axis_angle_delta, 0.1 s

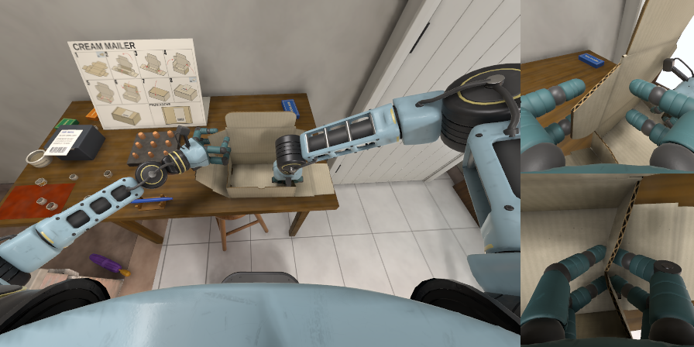R 458 -88 18, 28 -9 -95, -3 -100 9, 0, tips 19 -7 131, 19 8 125, -19 10 126, -19 -4 125. L 511 104 150, 67 -73 -15, -71 -69 15, 40, tips 19 28 113, 19 -28 112, -19 -28 112, -19 28 113. Base. Head 0 58. Camera 119 1 581, 53 0 -85, 0 -100 0

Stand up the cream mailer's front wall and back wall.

right position: 0.0 -0.1 -0.9; rotation: 0.24 -0.91 -0.34 0.6; thumb: 0.0 0.7 -0.3; index: 0.0 -1.0 -0.5; middle: 0.0 -1.4 -0.5; ring: 0.0 0.7 -0.3
left position: -1.0 5.3 -0.9; rotation: 0.06 0.96 0.27 7.3; gripper: 4.0; thumb: 0.0 0.0 0.0; index: 0.0 0.0 0.0; middle: 0.0 0.0 -0.1; ring: 0.0 0.0 0.0
base: 0.0 0.0 0.0
head: -0.1 -0.1
